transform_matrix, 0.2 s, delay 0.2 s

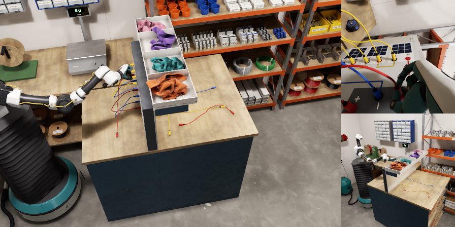R 658 -566 316, 65 -33 -68, 64 73 26, 2, tips 19 34 106, 21 57 108, 6 46 62, -10 43 56, -22 42 51. Base. Camera -463 -1761 1691, 53 42 -73, 60 -80 -3
matrix: -0.408 0.636 0.655 0.658 0.600 0.728 -0.333 -0.566 -0.688 0.257 -0.679 0.316; gripper: 0.002; thumb: 0.019 0.034 0.106; index: 0.021 0.057 0.108; middle: 0.006 0.046 0.062; ring: -0.010 0.043 0.056; little: -0.022 0.042 0.051
base: 0.000 0.000 0.000

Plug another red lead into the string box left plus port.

matrix: -0.408 0.636 0.655 0.659 0.599 0.728 -0.334 -0.566 -0.689 0.256 -0.678 0.316; gripper: 0.000; thumb: 0.020 0.055 0.093; index: 0.023 0.038 0.095; little: -0.021 0.042 0.051
